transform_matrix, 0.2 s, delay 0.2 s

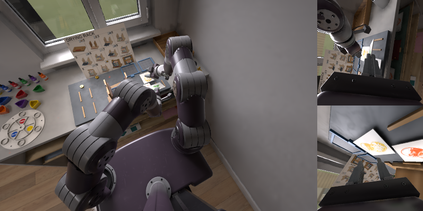R 611 -230 86, 69 35 -63, -69 58 -43, 39. L 424 -221 118, 78 -43 -46, -50 0 -86, 1. Base. Camera 0 -30 784, 42 -20 -89, -43 -90 0
right matrix: -0.213 -0.694 0.688 0.611 -0.738 0.576 0.352 -0.230 -0.640 -0.432 -0.635 0.086; gripper: 0.039
left matrix: -0.370 -0.504 0.780 0.424 -0.905 0.004 -0.426 -0.221 0.212 -0.864 -0.458 0.118; gripper: 0.001
base: 0.000 0.000 0.000

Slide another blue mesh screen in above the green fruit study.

right matrix: -0.500 -0.381 0.777 0.634 -0.459 0.878 0.135 -0.186 -0.734 -0.289 -0.614 0.082; gripper: 0.050
left matrix: -0.367 -0.491 0.790 0.397 -0.908 0.003 -0.419 -0.119 0.203 -0.871 -0.447 0.133; gripper: 0.000
